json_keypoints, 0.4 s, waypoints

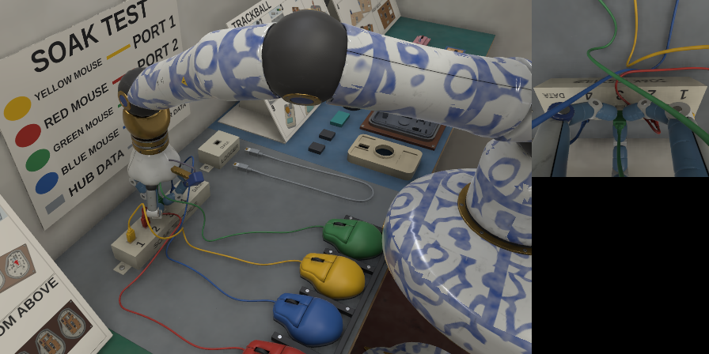R 623 144 50, 6 -1 -100, 51 86 2, 9, tips 0 -13 131, 11 6 131, -10 5 131. Base. Camera 131 616 675, 37 -66 -65, -87 -49 0
{"arm": {"points": [615.7, 145.7, 170.1, 615.4, 131.7, 50.0, 630.2, 156.3, 50.5], "thumb": [0.0, -13.3, 131.5], "index": [11.0, 5.7, 130.8], "middle": [-10.1, 5.3, 130.5]}, "base": [0.0, 0.0, 0.000]}

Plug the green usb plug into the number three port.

{"arm": {"points": [616.2, 145.3, 154.2, 617.8, 134.9, 34.3, 628.1, 152.1, 34.6], "thumb": [0.0, -1.9, 124.3], "index": [-4.3, -2.8, 119.3], "middle": [4.5, -2.1, 119.9]}, "base": [0.1, -0.2, 0.000]}
